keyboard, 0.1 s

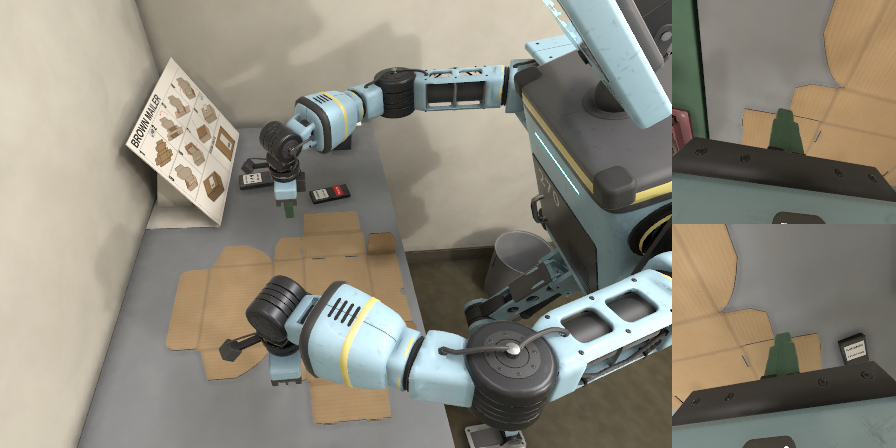R -115 731 749, 1 100 1, -8 -1 100, 0. L -83 730 339, 1 100 0, -9 0 100, 0. Base. Camera 801, 0 72 70, 100 0 0

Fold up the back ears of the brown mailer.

R> a1
